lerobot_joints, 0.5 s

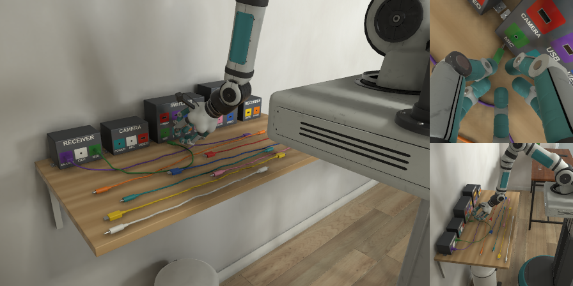R joints 2 51 118 -23 -38 114, 661 43 968, 73 22 -65, 8 -97 -23, 26, tips 0 -21 147, 19 -6 147, 13 17 147, -12 17 147, -20 -7 147. Torso joints 862. Base. Camera -161 588 1336, 71 -59 -38, -63 -77 1
{"j1.pos": 1.8, "j2.pos": 50.8, "j3.pos": 117.6, "j4.pos": -22.8, "j5.pos": -38.5, "j6.pos": 114.0, "grip.pos": 16, "thumb_x.pos": 0.0, "thumb_y.pos": -20.9, "thumb_z.pos": 146.6, "index_x.pos": 19.4, "index_y.pos": -5.9, "index_z.pos": 146.9, "middle_x.pos": 12.7, "middle_y.pos": 17.2, "middle_z.pos": 146.5, "ring_x.pos": -12.5, "ring_y.pos": 16.7, "ring_z.pos": 146.6, "little_x.pos": -20.4, "little_y.pos": -6.6, "little_z.pos": 146.6, "t1.pos": 862.0, "forward.pos": 0.0, "left.pos": 0.0, "turn_left.pos": 0.0}

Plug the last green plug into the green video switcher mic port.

{"j1.pos": -0.4, "j2.pos": 55.2, "j3.pos": 111.4, "j4.pos": -20.5, "j5.pos": -36.1, "j6.pos": 114.3, "grip.pos": 17, "thumb_x.pos": 0.0, "thumb_y.pos": -21.4, "thumb_z.pos": 146.6, "index_x.pos": 19.7, "index_y.pos": -5.3, "index_z.pos": 147.0, "middle_x.pos": 13.2, "middle_y.pos": 17.1, "middle_z.pos": 146.5, "ring_x.pos": -11.8, "ring_y.pos": 16.8, "ring_z.pos": 146.6, "little_x.pos": -20.2, "little_y.pos": -6.6, "little_z.pos": 146.6, "t1.pos": 862.0, "forward.pos": 0.1, "left.pos": 0.0, "turn_left.pos": 0.0}
